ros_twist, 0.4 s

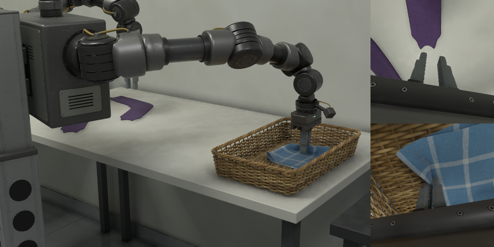R 679 -377 27, 0 0 -100, -95 -30 0, 4. L 458 313 134, 0 0 -100, 44 -90 0, 22. Base. Camera -506 -1505 590, 53 80 -29, 83 -56 -2

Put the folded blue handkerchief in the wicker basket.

right_twist: {linear: {x: 0.015, y: 0.004, z: 0.008}, angular: {x: 0.00, y: 0.00, z: 0.00}}
right_gripper: {position: 0.026}
left_twist: {linear: {x: 0.000, y: 0.000, z: 0.000}, angular: {x: 0.00, y: 0.00, z: 0.00}}
left_gripper: {position: 0.022}
cmd_vel: {linear: {x: 0.000, y: 0.000}, angular: {z: 0.000}}
